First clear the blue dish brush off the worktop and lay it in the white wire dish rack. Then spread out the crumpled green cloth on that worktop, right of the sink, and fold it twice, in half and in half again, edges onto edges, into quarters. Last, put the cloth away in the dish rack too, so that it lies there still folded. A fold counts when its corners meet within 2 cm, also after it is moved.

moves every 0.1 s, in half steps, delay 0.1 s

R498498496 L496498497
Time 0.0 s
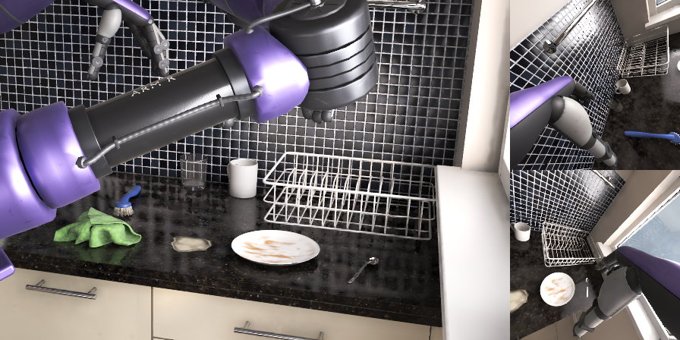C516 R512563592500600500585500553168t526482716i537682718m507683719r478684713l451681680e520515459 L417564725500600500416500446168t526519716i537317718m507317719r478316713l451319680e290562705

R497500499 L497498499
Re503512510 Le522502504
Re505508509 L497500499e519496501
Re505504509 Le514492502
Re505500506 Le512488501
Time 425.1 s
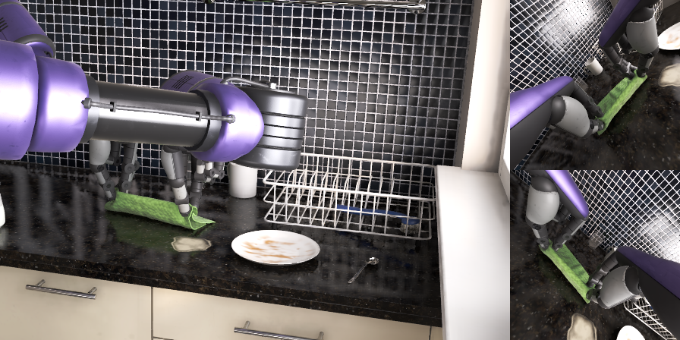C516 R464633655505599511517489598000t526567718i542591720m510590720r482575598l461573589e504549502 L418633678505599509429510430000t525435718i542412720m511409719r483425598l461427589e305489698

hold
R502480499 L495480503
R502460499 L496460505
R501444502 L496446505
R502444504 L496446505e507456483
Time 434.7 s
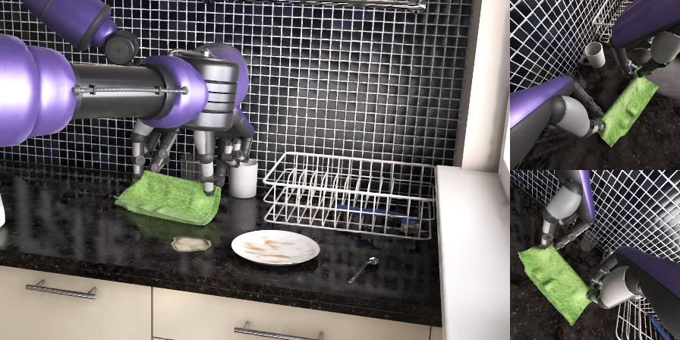C516 R477629682496600494517506598000t526567718i542591720m510590720r482575598l461573589e477542530 L431629705481591462432460438000t525435718i542412720m511410719r483425598l461427589e314485697

hold
hold
R500484491502500499500 L490484494507500496500
R494466485504500498500 L487466484512500494500
R492450477 L483450477519500493500
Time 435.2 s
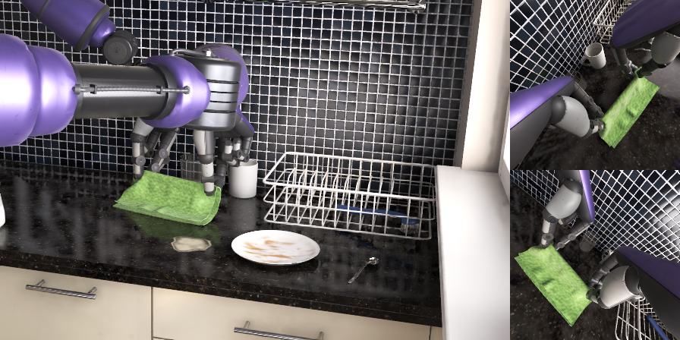C516 R477628682498600496517504598000t526567718i542591720m510590720r482575598l461573589e481540528 L431628705484593466431465436000t525435718i542412720m511410719r483425598l461427589e310481695

R491444475504500498500 L483448475521500493500
R491450473 L483452473520502494500
R490454472502500499500 L479456468518502495500
R484454465 L476456463518502495500
R480452458500498500500e520496483 L471458457516500496500
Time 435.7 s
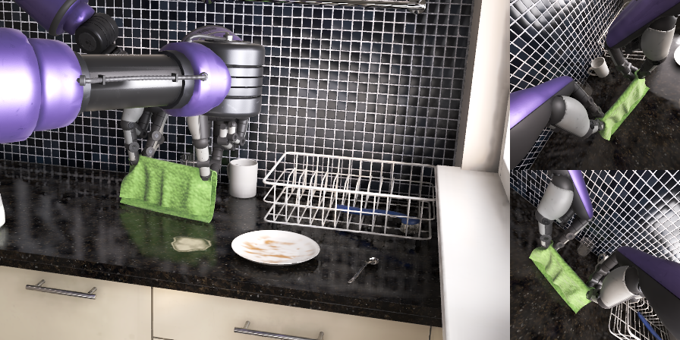C516 R474615676500600501518499598000t526567718i542591720m510590720r482575598l461573589e491532520 L428614699494599484429485431000t525435718i542412720m511410719r483425598l461427589e300469689

R480462454e519502481 L469470453512500498500e511482492
R480480454 L471486452509502500500e521486496
R480490454 L471496454505502502500e529494499
R479498452 L469502453503502505500e528498501
R477498451 L471502452504502503500e529498503
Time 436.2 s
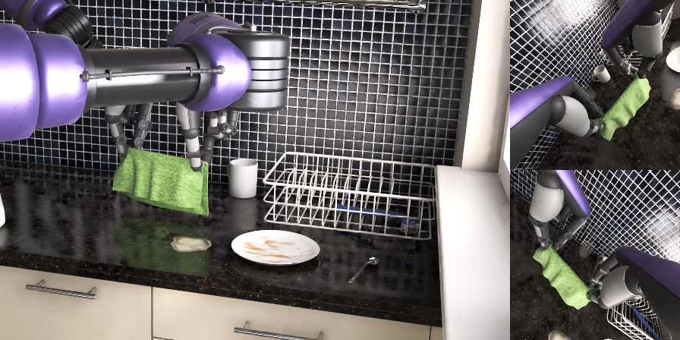C516 R468608664501600503517497598000t526567718i542591720m510590720r482576598l461573589e500530510 L422608687500600497429498430000t525435718i542412720m511409720r483425598l461427589e292469688

R478498453 L471504452503502501500
R482506462492500502500 L474512459
R488516472490500503500 L480520474498500505500
R496526488488498504500 L489530492497500506500
R505532502488498504500 L497534504494502505500
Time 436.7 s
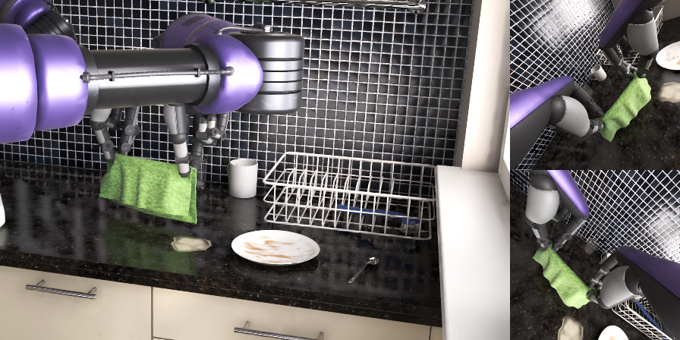C516 R463611654500600500517500598000t526567718i542591720m510590720r482575598l461573589e503530507 L417610677501600500429501430000t525435718i542412720m511409720r483425598l461427589e293471689

R509530513491500505500 L501532515491502505500
R510524519493500504500 L506526524491500505500
R514518522494500501500 L508520528491500505500
R516516526 L510514528493500504500
R517512527500502500500 L510512531496500502500
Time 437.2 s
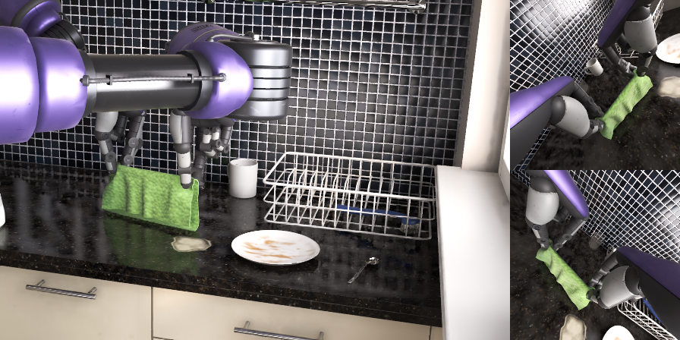C516 R466618659496600492516509598000t526567718i542591720m510590720r482576598l461573589e496534514 L419618681496600492428492431000t525435718i542412720m511409720r483425598l461427589e297471690

R516508530500502500500 L510512533498500501500
R518508531 L510510533497498499500
R518510531 L510510533497498499500
R517512527 L508512528498500501500
R512510523 L506512524498500501500
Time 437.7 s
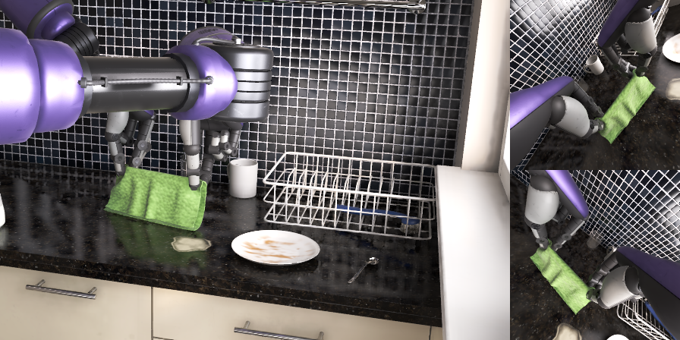C516 R470621667494599490516511598000t526567718i542591720m510590720r482576598l461573589e489536521 L423621689494599488429487431000t525435718i542412720m511410719r483425598l461427589e302472691

R510506511 L502506517
R504500503 L498502505
hold
R503496496501500497500
hold
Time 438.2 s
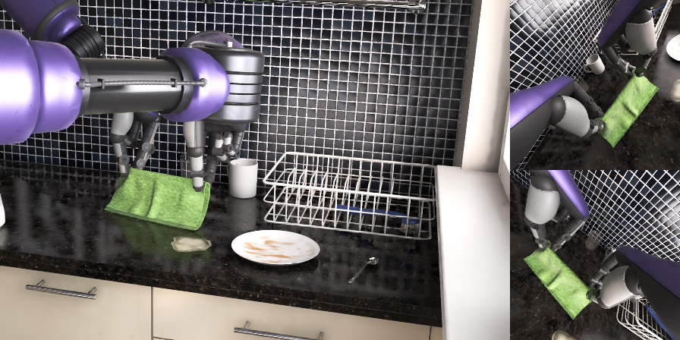C516 R471623670495599491517510598000t526567718i542591720m510590720r482576598l461573589e488537522 L424622691494599487429487431000t525435718i542412720m511410719r483425598l461427589e302472691

hold
R501498497500500500500
hold
R501498497 L495500503
R505506504 L498510510
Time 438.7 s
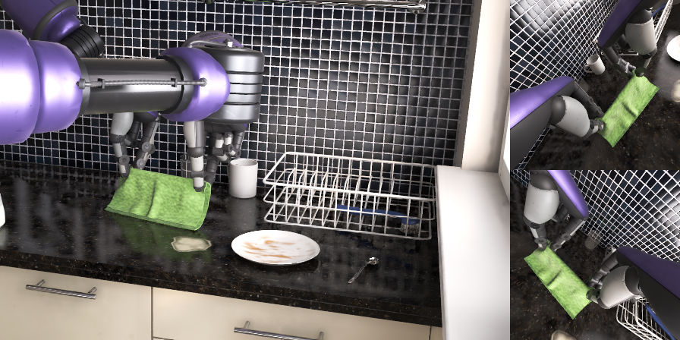C516 R471623670495599491517510598000t526567718i542591720m510590720r482576598l461573589e488537522 L425622691495599487429487431000t525435718i542412720m511410719r483425598l461427589e302472691

R509518513502500499500 L502522517
R512526519504500498500 L504528521
R512526519 L506528520
R510524515505500497500 L506526520502500499500
R509524513506500495500 L503526519504500498500
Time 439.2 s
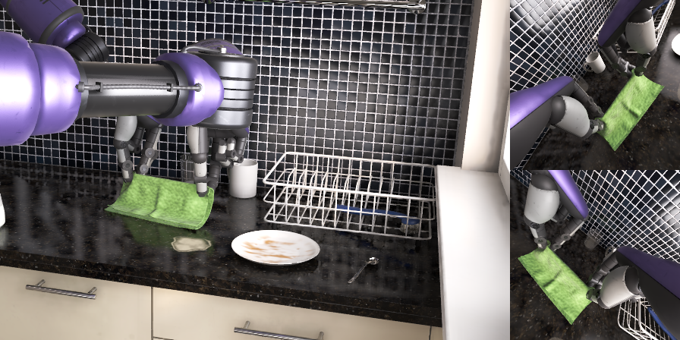C516 R473628675495600492516509598000t526567718i542591720m510590720r482576598l461573589e484541525 L427628696494599487429486431000t525435718i542412720m511410719r483425598l461427589e307476693

R510528511506502495500 L502530517505500497500
R508530511507502496500 L502532517507500496500
R506530508509500495500 L500530513509500495500
R507526505 L501526511509500495500
R504514500505500497500 L498516505
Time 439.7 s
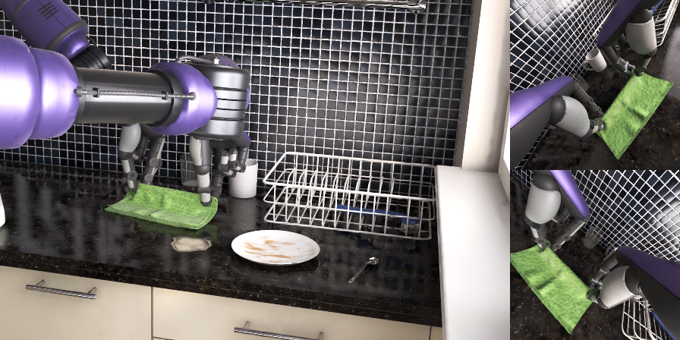C516 R476637679498600497517503599000t526567718i542591720m510590720r482576598l461573589e482546526 L429636700496600492428492431000t525435718i542412720m511410719r483425598l461427589e309483696

L496508502
hold
hold
hold
hold
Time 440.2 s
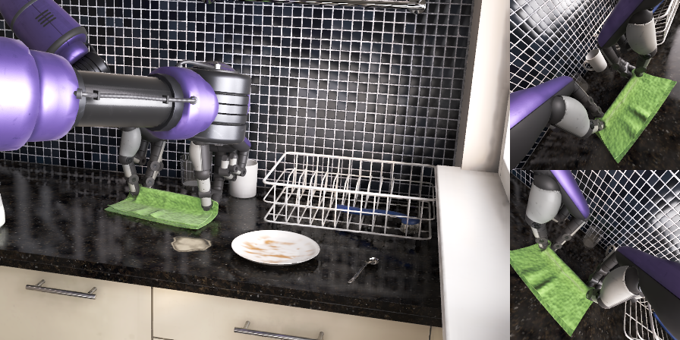C516 R476638679499600499517501599000t526567718i542591720m510590720r482576598l461573589e483546525 L429638701497600494428493430000t525435718i542412720m511409719r483425598l461427589e309485697

Rt502520494i497492497m500491495r500499502l501499502 L494502501500500500500t503479493i497507497m499507496r499500502l501501502
Rt501507497i499503499m501503497r500499503l502496505 Lt502492497i499495500m500496498r500505505
Rt500494500i500514502m501513499r501494511l501497507 Lt501505499i499487499m500487499r500503510l501503508
R501498497t500490500i499510499m500515499r500497509l501497513 Lt501509500i500485500m500486500l502504513
Rt499487501i499512500m500513501 Lt500512501i501483501m500487501r500501506
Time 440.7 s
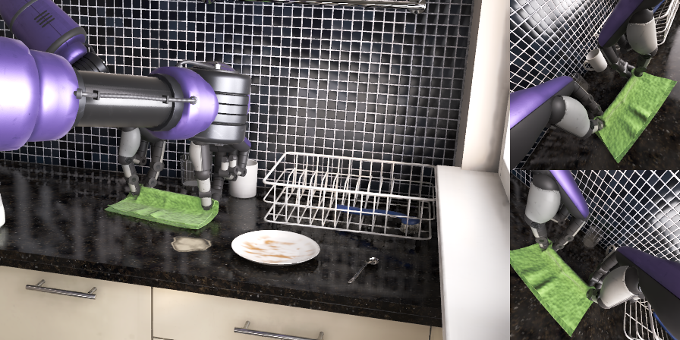C516 R476638679499600499517501599007t527566717i542600720m511598718r483571605l462570595e483546525 L429638701497600494428494430006t526434717i541403720m511401718r483429605l462430594e308485697

Rt500494500i500506499m500506501r500500504 L497498499t500506501i500492500m500495501r500500504l501501507
R496496497i500503500m500501500r500500504l501500503 Lt500501500i500499499r500500504
Rt500501500 Lm500502500r500500504
Ri500499500m500499500r500500504 Lm500501500r500500504
Li500501500
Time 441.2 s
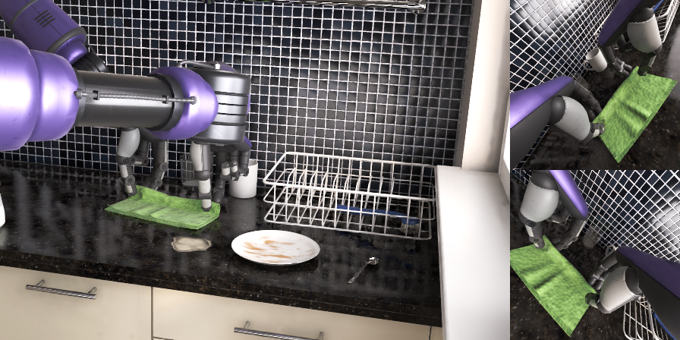C516 R476638679499600499517501599023t526557718i541606719m511607719r483571613l463569605e483546525 L429638701497600494428493430023t526442718i542393720m511394719r483429613l463432604e309485697

Lr500500502
Rr500500501
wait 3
L496498500
hold
hold
R501496506504500498500 L499498507504500498500
R505492513505500497500 L504494516507500496500
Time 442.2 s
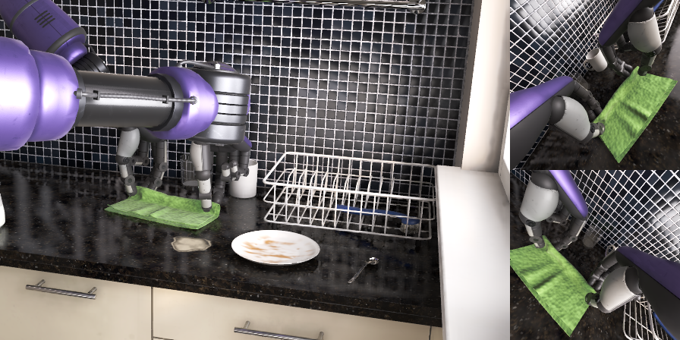C516 R477638680499600499517501599023t526557718i541606719m511606719r483571615l463569605e483546525 L429638701497600494428494430022t526442718i541394720m511394719r483429615l463431604e308486697

R507488514507500496500 L505490518509500495500e532506501
R505482513509500495500 L506482515511500494500
R504468507509500495500 L505468509511500494500
R500454504509500495500 L501456506509500495500
R498450501509500495500 L498456505507498496500
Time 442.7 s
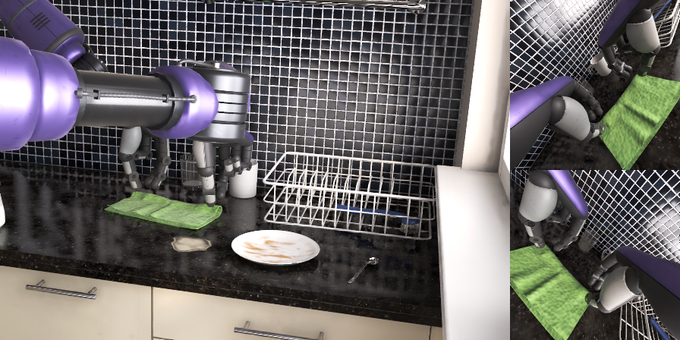C516 R479633684503600506517494598023t526557718i541606719m511606719r483571615l463569605e484544525 L431633706502600503428503430022t526442718i541394720m511394719r483429615l463431604e304486697

R499462498507500496500 L497464504506500499500
R499480498 L498480501
hold
hold
hold
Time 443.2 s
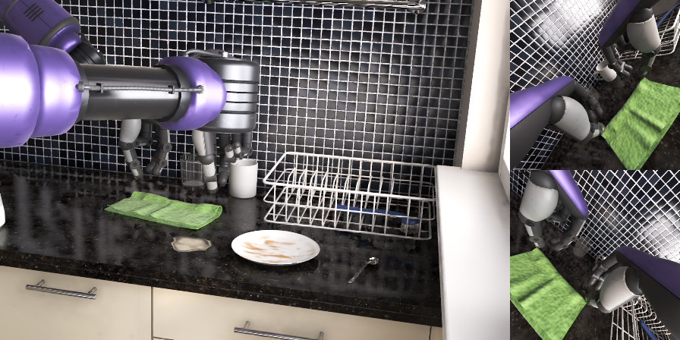C516 R479627685505599510517490598023t526557718i541606719m511606719r483571615l463569605e486542523 L432627707503600506428506430022t526442718i541394720m511394719r483429615l463431604e303484696

R497494481500502500500 L498494496500506500500t500504500i500496500m500496500
R496490466 L500490491498516501500t500509500i500491500m500491500
R497488447499504503500 L502488487496524502500
R495488435 L506486486495530503500
R495490426496504505500e539514457 L509484482496534505500
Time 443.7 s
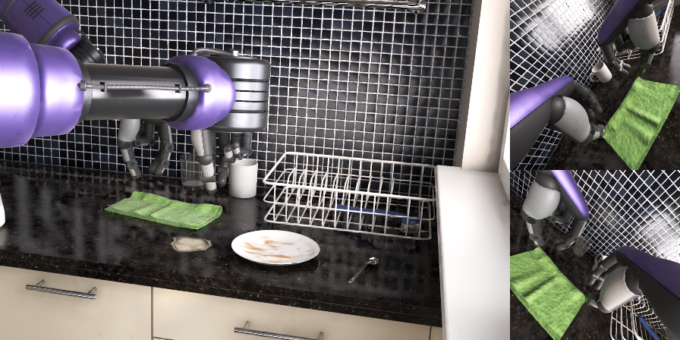C516 R479625677505599511519488597023t526557718i541606719m511606719r483571615l463569605e495539514 L432626705502600504419504441039t526450718i542385720m511385719r483429615l463431604e302480695

R496492423494504505500e538514455 L513484477495536503500e569446477
R500496426496504505500 L517486476496536502500e583442473
R500500430 L518488475498534501500e595446471
R500504435495504503500 L522492473500534500500e605452468
R501506436496504502500 L527494470501534497500e614454463
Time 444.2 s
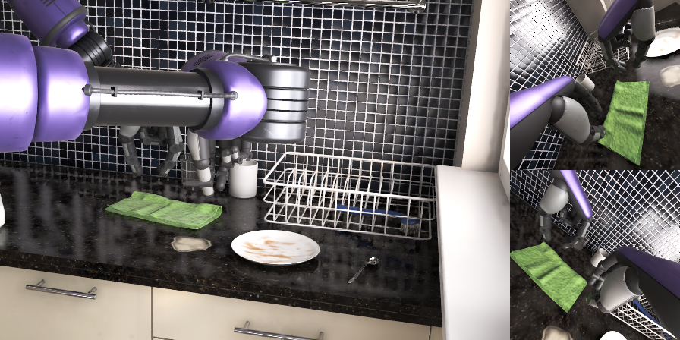C516 R479623659504599513523486596023t526557718i541606719m511606719r483571615l463569605e508540498 L437623699499600500404499473040t526451717i542385720m511385719r483429615l463431604e315464687

R502508436498504501500 L528498467501534497500
R502508436498504501500 L529498465500534500500
R501508441498504501500 L528498467500530500500
R499508451497502499500 L525500471500526500500e578512489
R500508453497502499500 L527502470500526500500e557532506
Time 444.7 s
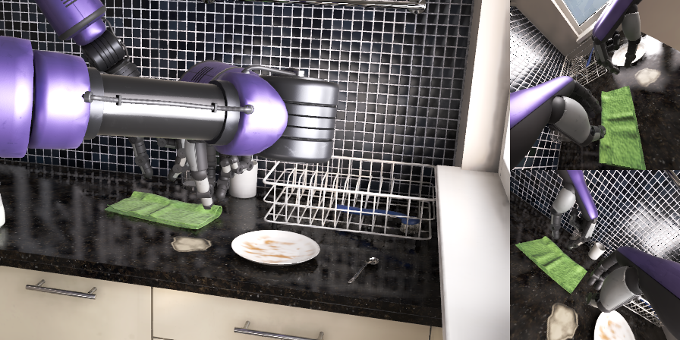C516 R480624643505598517528482594023t526557718i541606719m511606719r483571615l463569605e515544485 L446623690500600500400500505040t526451717i542385720m511385719r483429615l463431604e335457678

R497508447496502500500 L535508464499530498500e556544516
R496508441496502502500 L550516453501530497500e560558520
R497508443 L564524442501526497500e565572525
R493510447 L570530436501522497500e565586529
R491506457 L571530438500520496500e557590531
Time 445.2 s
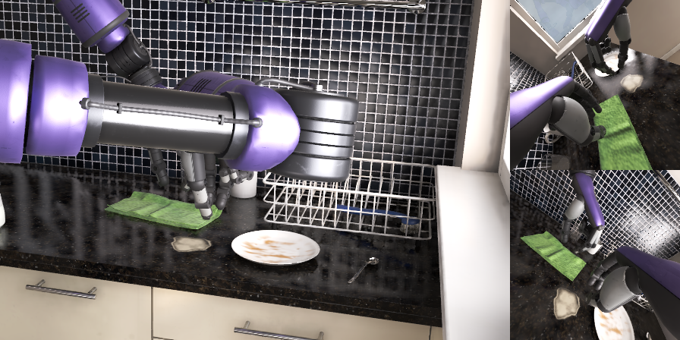C516 R480625630505598519530480593023t526557718i541606719m511606719r483571615l463569605e520546473 L459628678498600500405498532040t526451717i542385720m511385719r483429615l463431604e348466681

R492506463 L560526446499518494500e546592532
R494504471 L545518461498512492500e528584533
R494502480 L528508476498506492500e515570528
R494502489 L511502487e506556524
R495500496497500499500 L503498496
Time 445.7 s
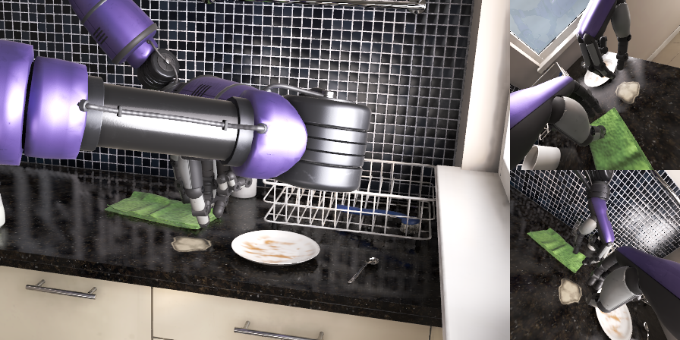C516 R479627622505598518530482594023t526557718i541606719m511606719r483571615l463569605e522546468 L472634668497600501411497545040t526451717i542385720m511385719r483429615l463431604e355477684

R497498499
hold
hold
hold
L501498497
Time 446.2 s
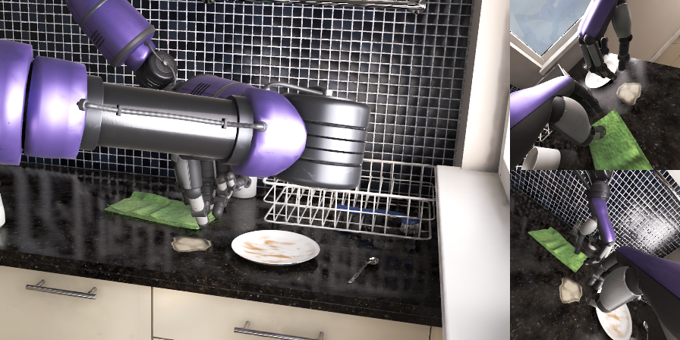C516 R479627622506598517530482594023t526557718i541606719m511606719r483571615l463569605e521546469 L472634667500600500410500544040t526451717i542385720m511385719r483429615l463431604e352478686

hold
hold
hold
L501514497502500504500e531544507
L504530498504500507500e537558510
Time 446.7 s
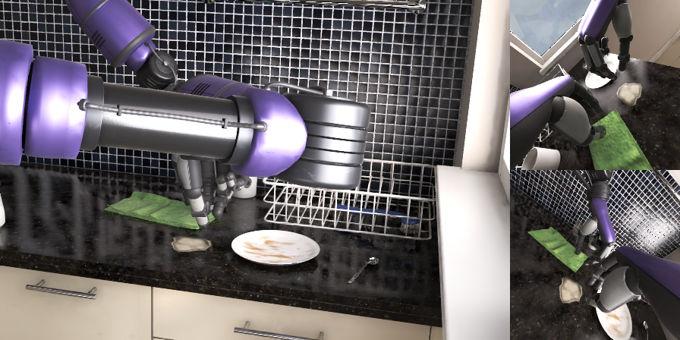C516 R479627622505598517530482594023t526557718i541606719m511606719r483571615l463569605e521546469 L473634667500600500410500544040t526451717i542385720m511385719r483429615l463431604e353480686

L504536500504500507500e539556506
L504526500504500503500e529550508
L499520498e524548508
L496514497502500499500e522542507
L498508496
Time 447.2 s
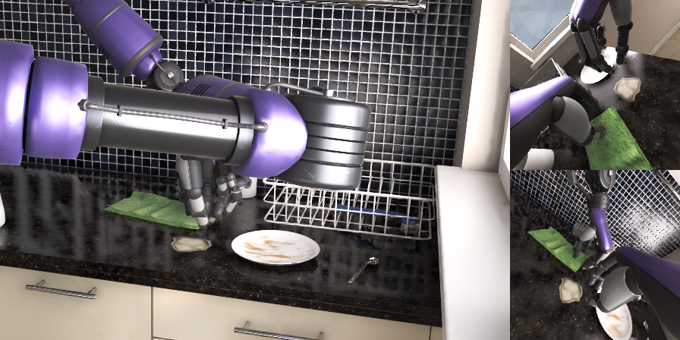C516 R479627622505598517530482594023t526557718i541606719m511606719r483571615l463569605e521546469 L473642667494600502411494544040t526451717i542385720m511385719r483429615l463431604e357486687

hold
hold
hold
L496502500t500495500i500504500m500504500
L494502501t500494500m500505500
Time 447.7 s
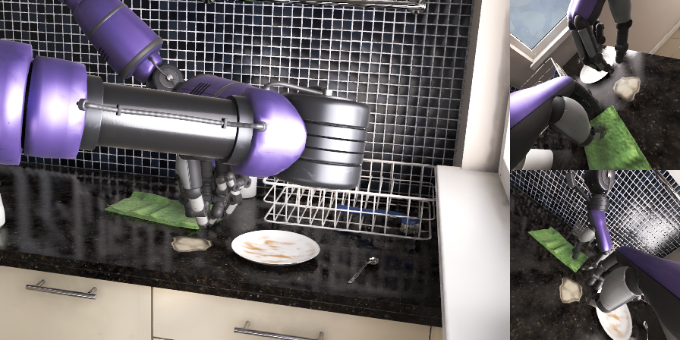C516 R479627622505598517530482594023t526557718i541606719m511606719r483571615l463569605e521546469 L474642667495600503411494544039t526451718i541386719m511385719r483429615l463431604e357486687

L491502500t500494500i500505500m500505500
L491502500t500495500i500505500m500505500
L494502501499500498500t500495500i500505500m500505500
L494502501t501495500i500505500m500505500
L494502501t501495500i500505500m500505500
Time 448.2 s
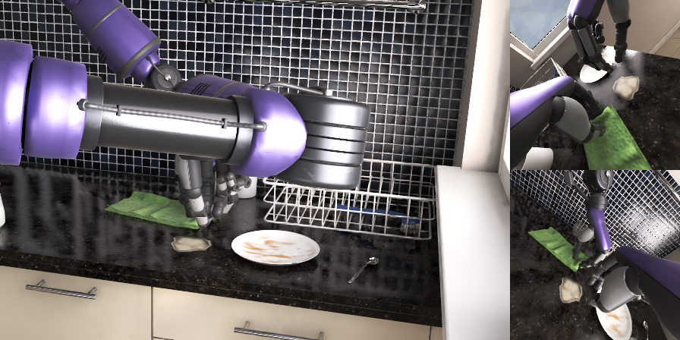C516 R479627622505598517530482594023t526557718i541606719m511606719r483571615l463569605e521546469 L472642668495600502411494544024t526444718i541394720m511394719r483429615l463431604e355486688

L494502501499500498500t500494500i500505500m500505500
L493502499t500494500i500506500m500505500
L493504499498500496500t500494500i500506500m500506500
L496504500t501493500i500506500m500506500
Lt501498500i500506500m500506500
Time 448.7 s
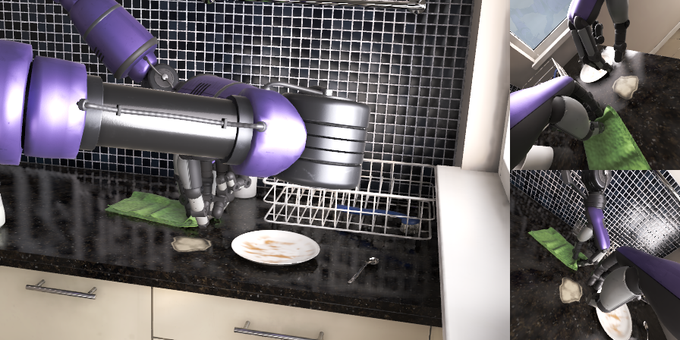C516 R479627622505598517530482594023t526557718i541606719m511606719r483571615l463569605e521546469 L471642669496600502410496544010t526439719i542402720m511402720r483429615l463431604e353487689

Lt500499499i500506500m500506500
Lt500500499i500507500m500506500
Li500507499m500507499
Lt500496499i499503499m500502499
Lt501488497i498505498m499505497r500500498l500500498
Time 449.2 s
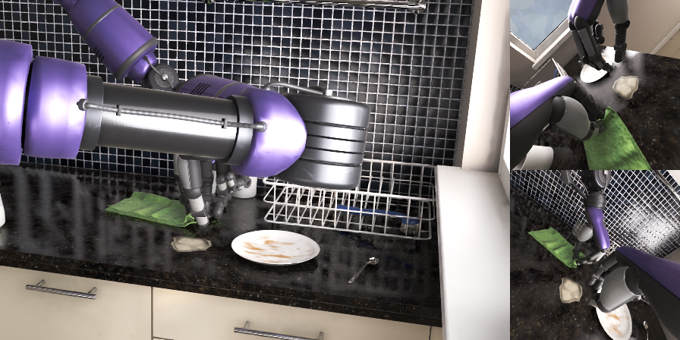C516 R479627622505598517530482594023t526557718i541606719m511606719r483571615l463569605e521546469 L471642668496600502410496544004t526440718i542411720m511408720r483429615l463431604e353487689

Lt502479494i497508497m499509495r500500495l501500495
Lt503473492i497511496m499512494r500500495l501499495
Lr500500495l502499496
Lr500499495l501499496
Lr500499495l501499496
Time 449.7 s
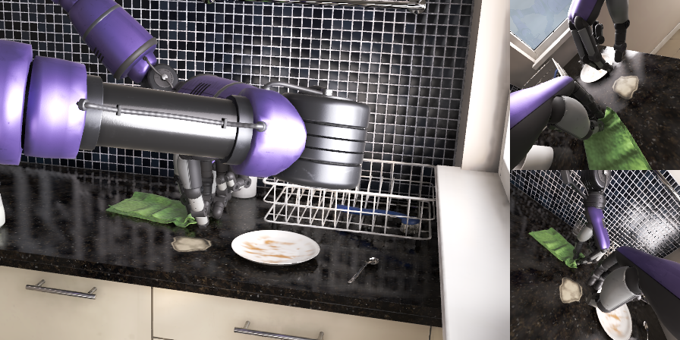C516 R479627622505598517530482594023t526557718i541606719m511606719r483571615l463569605e521546469 L471642669496600502410496544000t527436718i541410720m511409719r483429608l464430598e353487689

Li497512495r499499495l500499496
Lr499499495l500499496
Lr499499495l500499496
Lm499511495r500499495l500499496
L496502497r500498496l500499497
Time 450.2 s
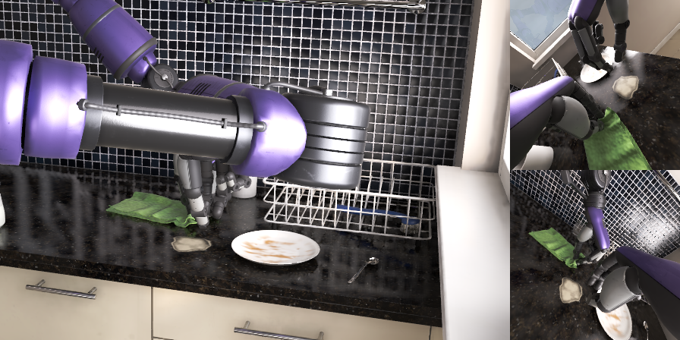C516 R479627622505598517530482594023t526557718i541606719m511606719r483571615l463569605e521546469 L471642669496600502410496544000t527435718i541410720m511409719r483428601l462428591e353487689

L495494498l500498498
L491484500r499497498
L489476501499500498500
L488470504498500496500
L485466506497500495500
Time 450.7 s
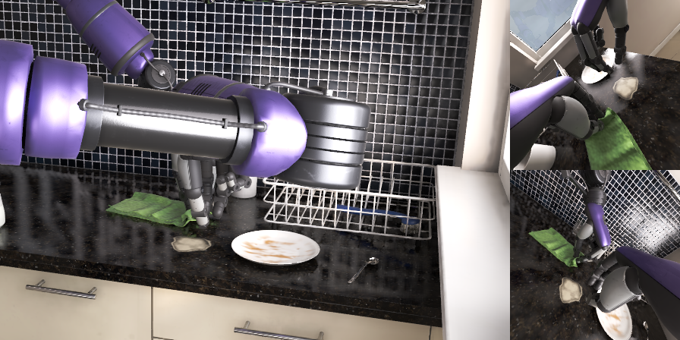C516 R479627622505598517530482594023t526557718i541606719m511606719r483571615l463569605e521546469 L470638669498600501410498544000t527435718i541410720m511410719r482425598l461426589e349485690

L481464507496500493500
L481466507496500493500
L485474506495500496500
L492486502
L496496502
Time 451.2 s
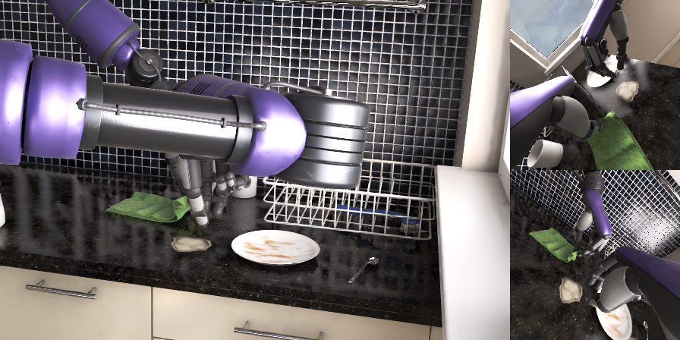C516 R479626622506598517530482594023t526557718i541606719m511606719r483571615l463569605e521546469 L467631671504600499410504544000t527435718i541410720m511409720r482425598l461426589e338485693

hold
hold
hold
hold
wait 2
R478502505 L480484506497500495500
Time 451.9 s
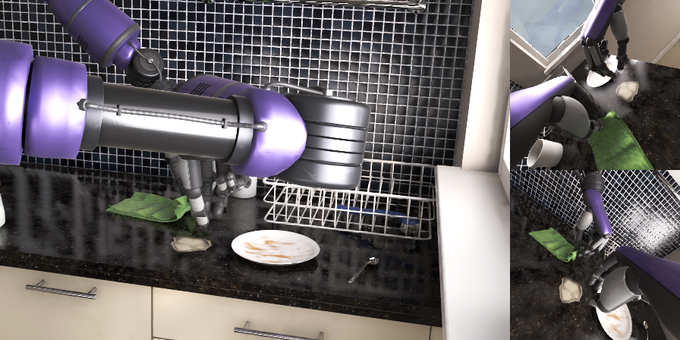C516 R479627622505598517530482594023t526557718i541606719m511606719r483571615l463569605e521546469 L467631671503600498410504544000t527435718i541410720m511409720r482425598l461426589e338485693

R456504512 L464472514495500487500
R439504518 L453468522493500481500
R437502522 L449470524491500482500
R440508523 L451478523488500481500
R444510522 L451484523486502482500
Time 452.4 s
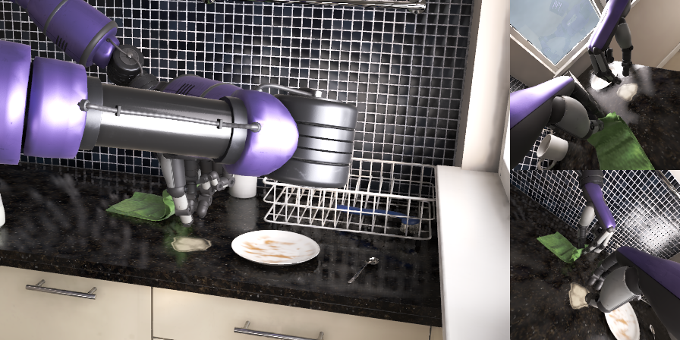C516 R467628626506598517531482594023t526557718i541606719m511606719r483571615l463569605e517548479 L458624675517598494412518544000t527435717i541410720m511409720r482425598l461426589e310497701

R443510525 L445492529485502481500e419596518
R442508528 L445492529484500479500e426586509
R444508527 L446498526487500480500e432582504
R446506531 L445502524488500481500e453562500
R446508535 L446508526486500482500e472540499
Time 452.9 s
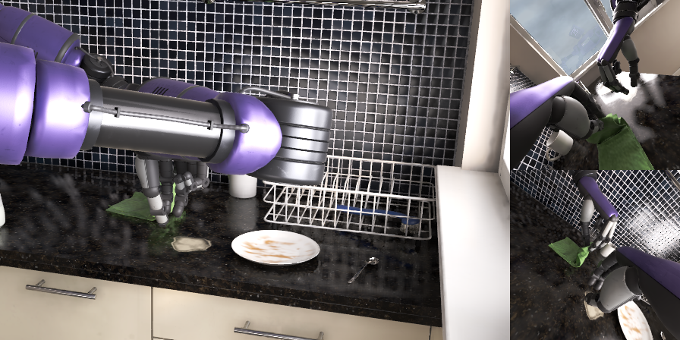C516 R453631634506599516530483594023t526557718i541606719m511606719r483571615l463569605e510552493 L446622681535592484418539542000t527434717i541409720m511409720r482425598l461426589e283517701

R451510535 L448510525488500481500e488526499
R457508529 L456510523489500483500e498516501
R466504522 L466508518492500489500e513510504
R481498510 L480504508495500496500e529498508
hold
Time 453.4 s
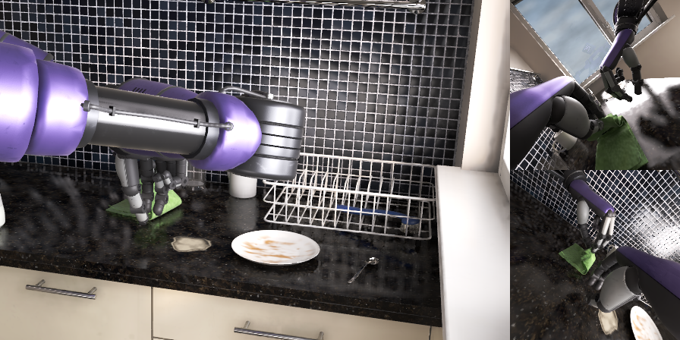C516 R441633642506599516530483594023t526557718i541606719m511606719r483571615l463569605e502554503 L436623686550583476426555537000t527434717i541409720m511409720r482425598l461426589e273523699

hold
hold
hold
hold
hold
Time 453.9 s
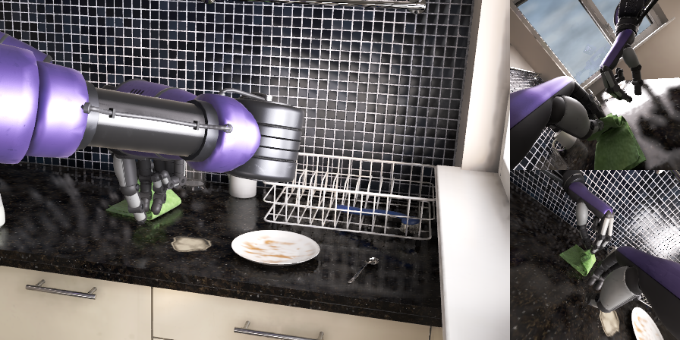C516 R441633642505598517530482594023t526557718i541606719m511606719r483571615l463569605e503554502 L436624686549584476425555537000t527434717i541409720m511409720r482425598l461426589e273522699

hold
hold
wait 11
L484502504497500495500e534498509
L472506510494500488500e531498508
L465510516492500484500e530506509
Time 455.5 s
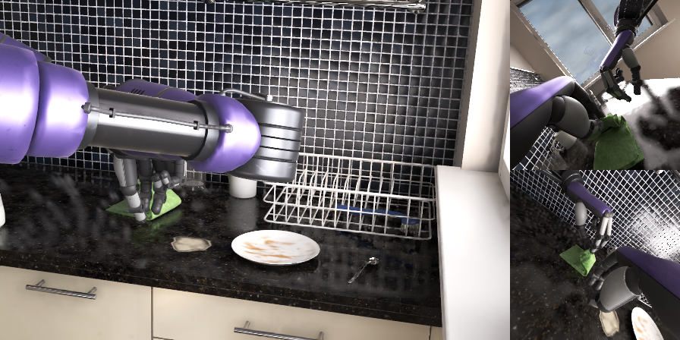C516 R442633642505598517530482594023t526557718i541606719m511606719r483571615l463569605e503554502 L434624687552581474427558536000t527434717i541409720m511409720r482425598l461426589e273522699

L464512517491500482500e540502511
L465514516491500482500e558490515
L469518514489500483500t502478493i497513495e574488520
R497498499 L473516514491502487500e585480521
L480512508494502489500e587478520
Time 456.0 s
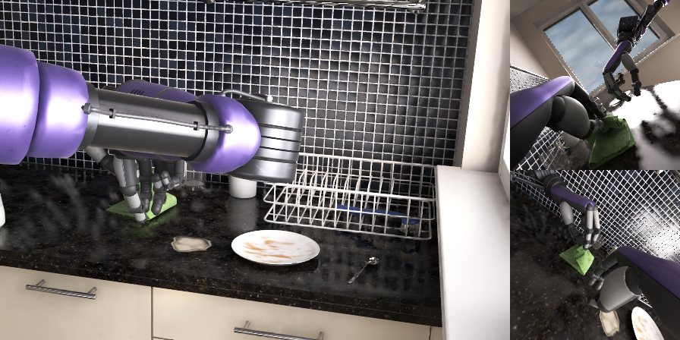C516 R441632642505598517530482594023t526557718i541606719m511606719r483571615l463569605e503554502 L427627690566568468439573530000t527433717i542409720m511409720r482425598l461426589e277522700

L488508504e571482515
hold
hold
hold
hold
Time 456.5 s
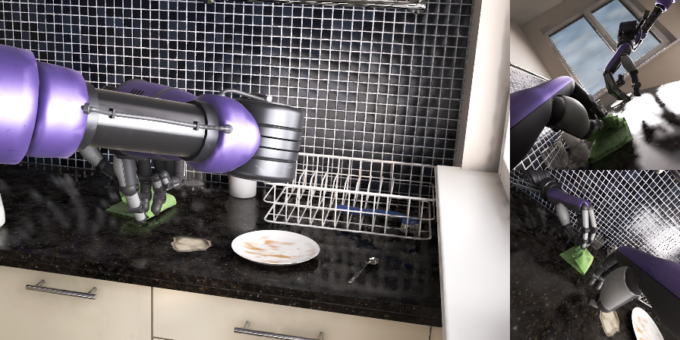C516 R441633642505598517530482594023t526557718i541606719m511606719r483571615l463569605e503554502 L426628691567567467440575530000t527433717i542409720m511409720r482425598l461426589e281520701

L494504501504500507500
L490510503506500511500e547474507
L490510503506500512500e557468509
L490514503508500516500e556464507
L492516502509500518500e557464506
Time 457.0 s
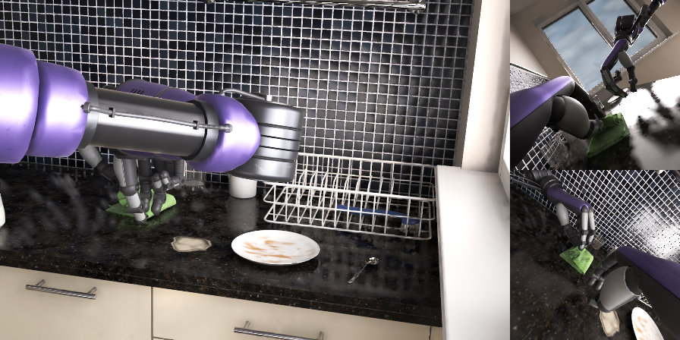C516 R441633642505598517530482594023t526557718i541606719m511606719r483571615l463569605e503554502 L424632692560574470434567533000t527433717i542409720m511409720r482425598l461426589e284513701

L492516502510500519500e556462504
L496508500508502516500e552470504
L496504500506502512500
L494502501505500509500
L496500500t502477492
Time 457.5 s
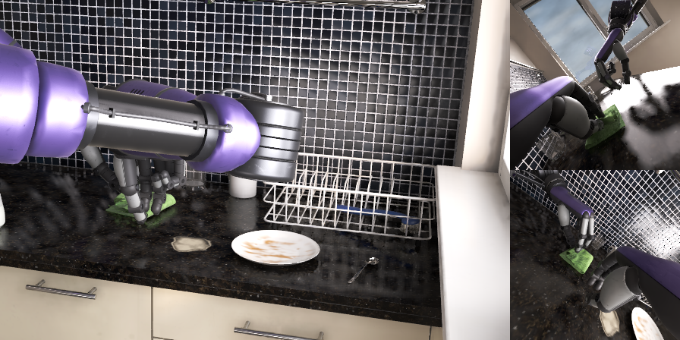C516 R441633642505598517530482594023t526557718i541606719m511606719r483571615l463569605e503554502 L423636692550583475426556537000t527434717i542409720m511409720r482425598l461426589e288506701

hold
hold
Lm499512494
L497492499499500498500
L498484496497500495500
L500478496495500491500
